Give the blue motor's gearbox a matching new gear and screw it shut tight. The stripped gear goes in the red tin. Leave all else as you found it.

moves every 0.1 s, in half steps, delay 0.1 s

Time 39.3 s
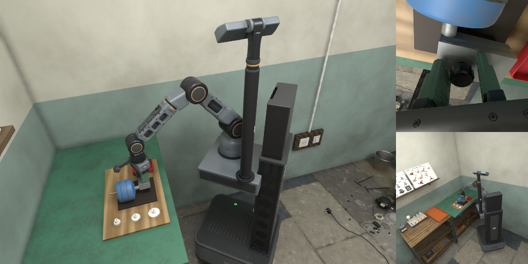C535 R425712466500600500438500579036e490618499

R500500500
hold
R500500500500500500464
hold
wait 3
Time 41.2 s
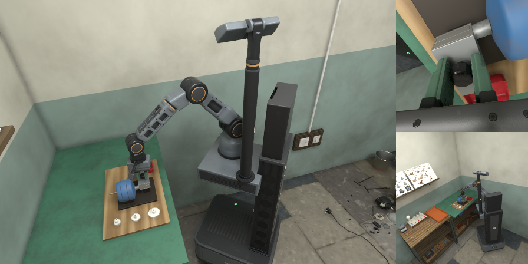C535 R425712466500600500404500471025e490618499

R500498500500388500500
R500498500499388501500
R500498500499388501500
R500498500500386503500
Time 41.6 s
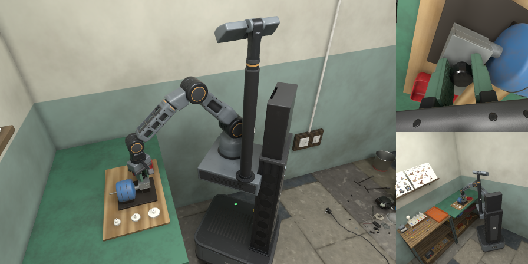C535 R425712466500600500456500410025e490618499

R500498500499386501500
R501496501500386500500
R500496503500386500500
R500496503500388500500
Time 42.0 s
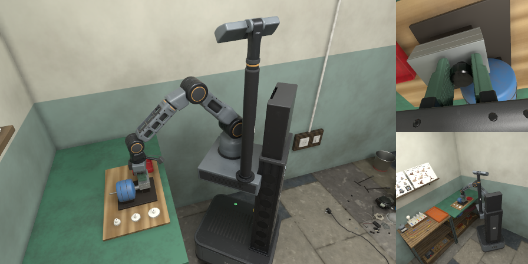C535 R425711466500600500537500407025e490618499

R500496503500388500500
R501496501500386500500
R501496501500386500500
R500496503500386500500
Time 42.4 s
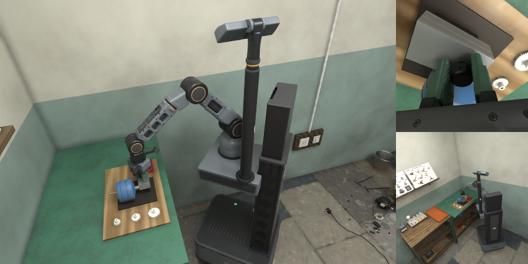C535 R425711466500600500593500464025e490618499

R500496503499386501500
R500496503499388501500
R500494503501386501500
R499494501501386501500
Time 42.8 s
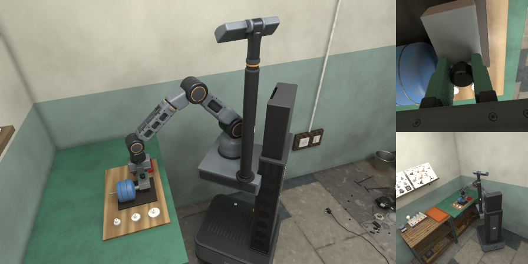C535 R425711466500600500589500545025e490618499

R499494501499388501500
R499494501499386501500
R499494501500386503500
R499494501500390503500
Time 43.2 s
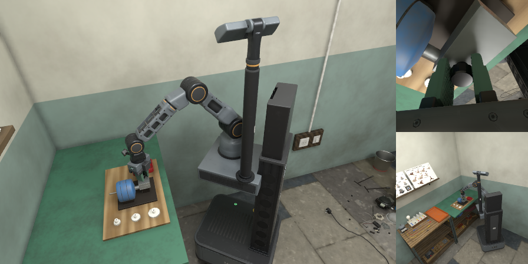C535 R425711466501600500527500596025e490618499

R499494501499406501500
R499494501499426501500
R500494500499458501500
R500494500499484501500
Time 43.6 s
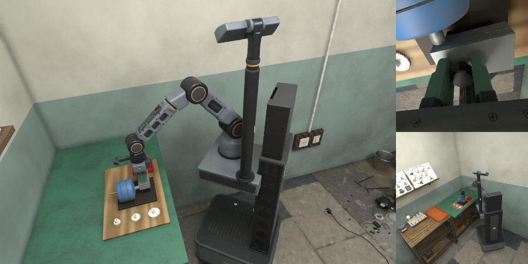C535 R425711466500600500474500596025e490618499

hold
hold
R500494500500500500511
hold
hold
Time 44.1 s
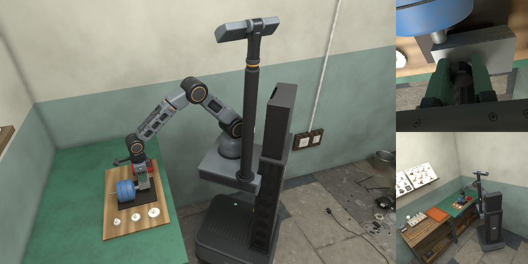C535 R425711466500600500472500596031e490617499

hold
R500502500500506500500
R501502501500528500500
R501500501500556500500
